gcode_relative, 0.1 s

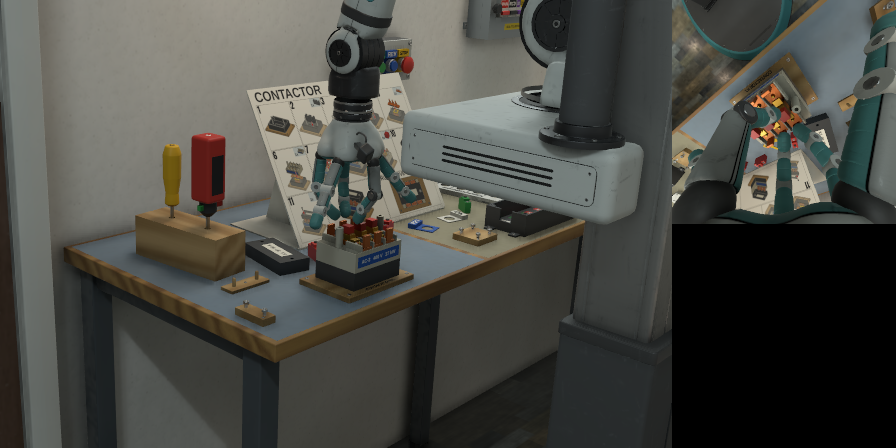R 404 30 124, -1 0 -100, 100 0 -1, 23, tips 0 -20 147, 112 -36 130, 11 16 147, -12 16 147, -110 -36 131. Base. Camera -519 1077 548, 64 -71 -30, -73 -68 4

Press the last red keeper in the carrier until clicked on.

G91 G1 X4.8 Y0.7 Z-1.9 A0.1 B-0.2 C0.1 S23.2
